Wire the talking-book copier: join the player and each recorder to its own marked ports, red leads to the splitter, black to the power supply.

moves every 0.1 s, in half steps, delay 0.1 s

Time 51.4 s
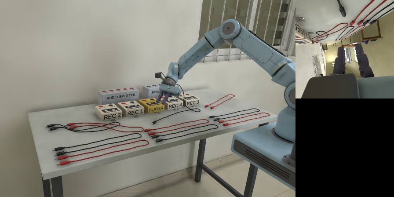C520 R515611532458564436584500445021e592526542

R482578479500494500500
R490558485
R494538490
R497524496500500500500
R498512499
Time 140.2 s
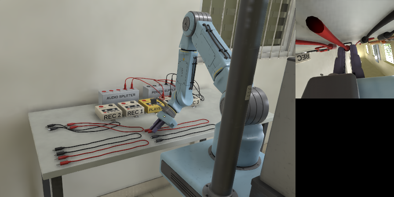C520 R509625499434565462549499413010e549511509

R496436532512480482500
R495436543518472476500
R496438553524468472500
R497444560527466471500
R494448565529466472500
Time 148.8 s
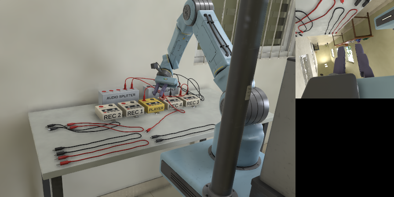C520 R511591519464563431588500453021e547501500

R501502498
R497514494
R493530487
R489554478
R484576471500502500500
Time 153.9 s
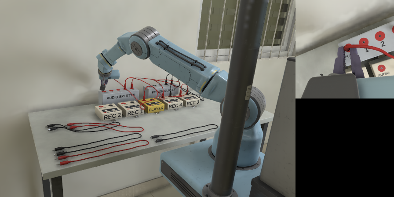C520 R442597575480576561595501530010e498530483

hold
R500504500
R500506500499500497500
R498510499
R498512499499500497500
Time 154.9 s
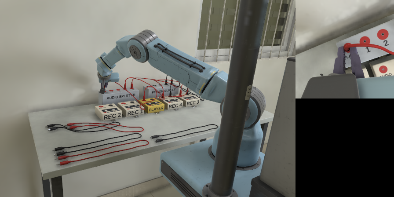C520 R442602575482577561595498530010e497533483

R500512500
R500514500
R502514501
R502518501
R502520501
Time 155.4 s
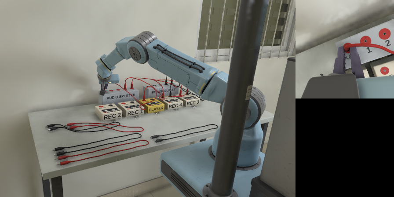C520 R442603575482576562595498530010e497534483

R502522501
R502522501
R502526501
R502530501
R502534501
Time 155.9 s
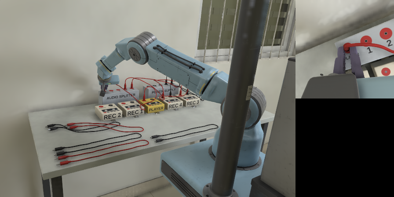C520 R442604575481576562595499531010e496535483

R499504502500500500500
R500504500496500498500
hold
hold
hold
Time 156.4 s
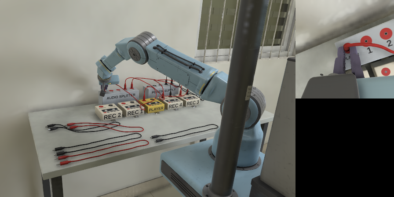C520 R442604575481576562595499531010e496534483

hold
R500504500498500499510
hold
R501504498498502499500
hold
hold
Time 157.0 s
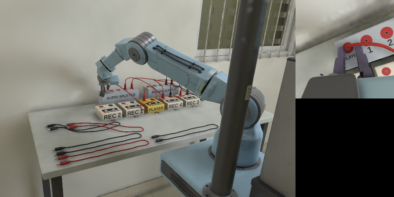C520 R442605575482577562595498530020e496535483

R501496498
R501492494
R503478486498500499500
R505466478496502498500
R514454467490508497500
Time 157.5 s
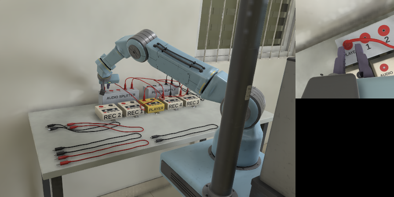C520 R443602573483577561595498530020e496532481

R524448456484516496500
R540450449475522495500
R553462440468528496500
R567478436463532496500
R576492432461534497500
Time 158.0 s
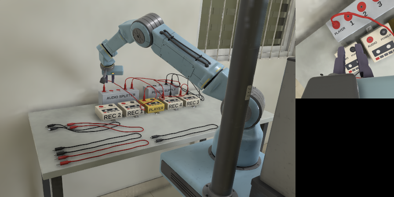C520 R453590560495589546599500511020e500518475

R581500431458536498500
R584504430459536500500
R585502428459536505500
R583502427458536506500
R581502428458534509500
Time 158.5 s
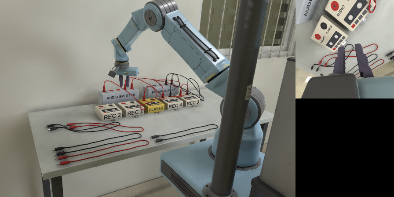C520 R474589541502599511598500479020e510504473

R580504430459534512500
R579504431463536514500
R577510430462536516500
R576516432463534518500
R574520436465534522500
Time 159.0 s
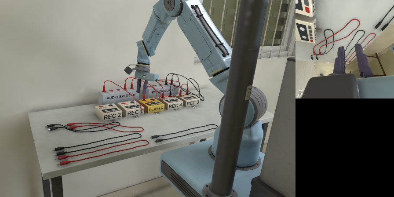C520 R495591522487596477586500449020e526492475

R572522435466534525500
R572524435468534526500
R571524436471536528500
R570522438472536530500
R564520446476530528500e557510542
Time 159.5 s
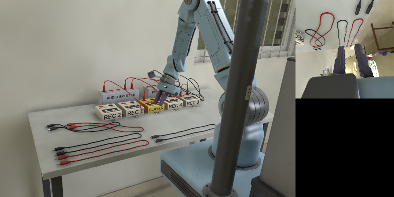C520 R516598503450577461562500422020e548487484

R556518456479526525500
R539514467485520519500
R528508479491514513500
R514504487
R505502496499502502500
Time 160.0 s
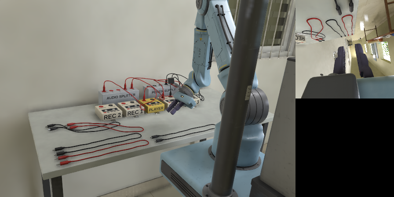C520 R526601495433564462549499413020e557490492

hold
hold
R495514493
R489532483
R479556472
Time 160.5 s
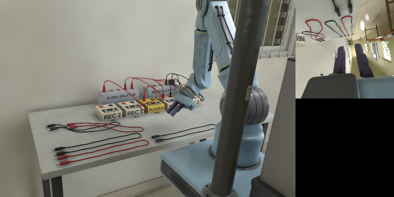C520 R525604493432563462548500413020e557491493

R472574464501500498500
R470582463
R474580468501500498500
R482562479
R489544487
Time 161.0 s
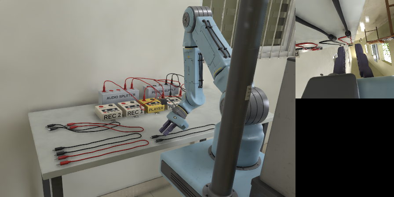C520 R518623485433564462549499413020e548508506

R494526494
R498514499
R500506500
hold
hold
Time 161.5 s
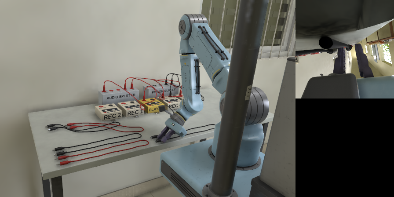C520 R517629484433564463549500413020e545515510

R500500500500500500480
hold
hold
hold
hold
hold
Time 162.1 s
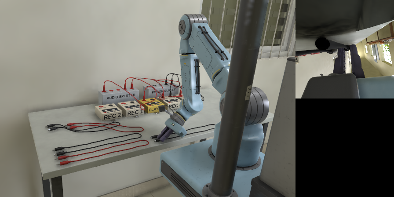C520 R517629484433564463549500413010e545515510

R500498500
R499492502
R499482502501500498500
R500468509502498496500
R500452516504494493500
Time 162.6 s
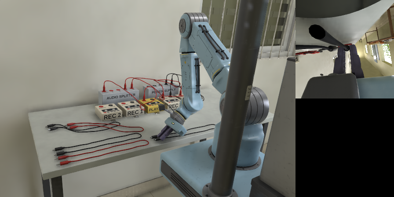C520 R517626484434565463549499413010e545510506

R501438528508486489500
R498428540514480483500
R498426554520474477500
R499430564522470473500
R498434574527466471500
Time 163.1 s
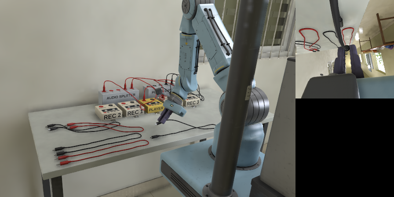C520 R517610493448576461561501421010e544493490

R497440580529466472500
R496444587531466473500
R497448592531464476500
R495458596535464478500
R494468599536466481500
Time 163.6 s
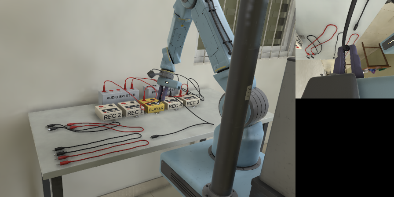C520 R516593515481594473583501444010e539485475

R492482603536466483500
R492492610538464484500
R491500612539464487500
R490504611539464492500
R490504611540466494500
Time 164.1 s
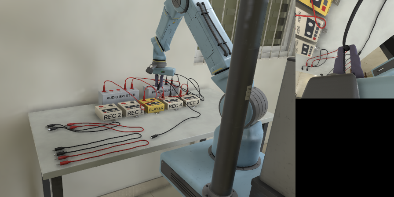C520 R515587543501600504597500474010e532489477

R489504612541466495500
R487508607542464498500
R486516600540464502500
R488532585540466506500
R489552567537468507500
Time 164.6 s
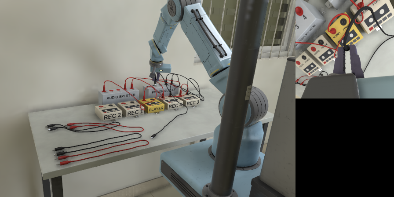C520 R512588572497591541600501507010e531496486

R490566543531472506500
R494574524524480506500
R496570511516486504500
R499558506510492503500
R501538503
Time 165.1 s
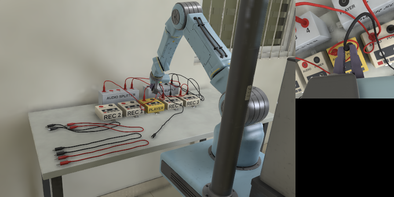C520 R509604583481578560596500529010e536505499

R503522499
R501510498
hold
hold
hold
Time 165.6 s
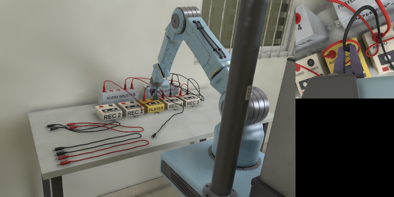C520 R509609584480576562595501530010e536509501

R502504501
R502508501501500498500
R503510499502500496500
R501510498500500496500
R502510501
R502510501501500498500
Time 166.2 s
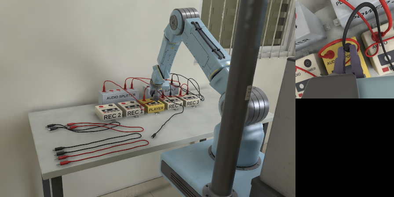C520 R509611584482576562595498530010e534510502

R500510500
R498510499
R500512500
R502512501
R501514498
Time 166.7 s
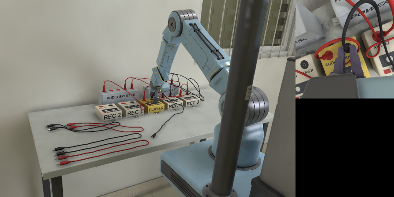C520 R509613584482576563595498530010e534512502

R503518499
R502520501
R502524501
R502526501
R503528499
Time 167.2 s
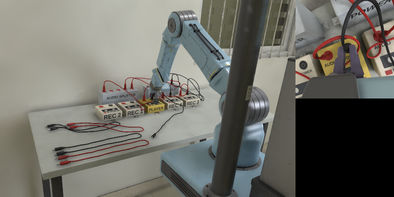C520 R509615584482575563595498530009e533513503

R503528499
R503532499
R499502502498500499500
R502502501496500498500
hold
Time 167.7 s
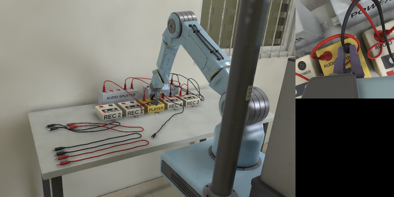C520 R509615584482575564595498530010e533513503

hold
hold
hold
R502502501496500498510
hold
R503502499
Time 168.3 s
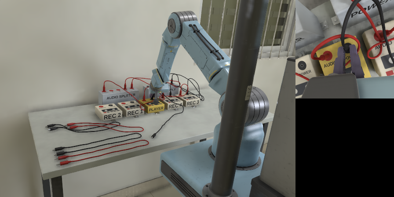C520 R509615584482576562595498531013e533513503

hold
hold
R502496496
R503486490
R505470482498502499500
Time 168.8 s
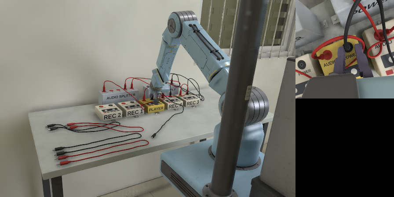C520 R510615583482576562595497530020e533513503

R506454476492504498500
R506440472482508495500
R509432471474512493500
R507432470467516493500
R507440470463520493500
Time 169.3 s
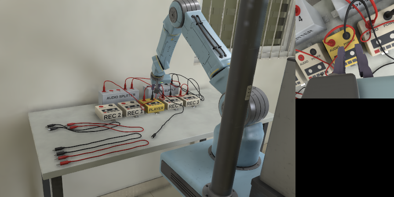C520 R512599575490587549598498522020e533500492

R507450458456522492500
R508462443452522492500
R509480430450522495500
R509494416449524497500
R508502411450522500500
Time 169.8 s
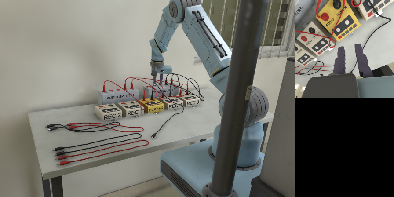C520 R514590561500599513600499504020e532497488

R507506408449522502500
R506506405448522503500
R505504404450522504500
R505504404451522507500
R504504409451522510500
